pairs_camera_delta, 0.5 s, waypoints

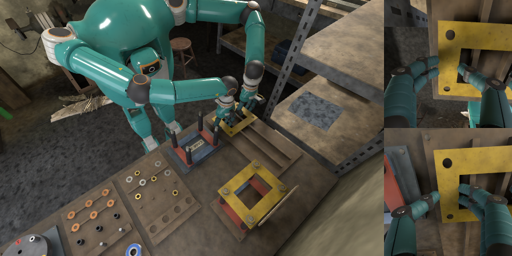R 145 -13 853, 7 58 81, 80 -52 30, 29, tips 0 -22 145, 12 24 146, -12 24 146. L 257 -85 902, 8 59 81, -80 53 -30, 28, tips 0 24 145, 12 -22 146, -12 -22 146. Base. Camera 705, -5 -60 -80

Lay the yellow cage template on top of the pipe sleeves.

R: position x=-7 y=-24 z=-40 grip=-16 thumb thumb_x=+0 thumb_y=+21 thumb_z=-9 index index_x=+0 index_y=-17 index_z=-6 middle middle_x=+0 middle_y=-19 middle_z=-7 | L: position x=-7 y=-26 z=-40 rotation rx=+0.0 ry=+0.1 rz=+0.0 grip=-15 thumb thumb_x=+0 thumb_y=-23 thumb_z=-9 index index_x=+0 index_y=+19 index_z=-6 middle middle_x=+0 middle_y=+16 middle_z=-6
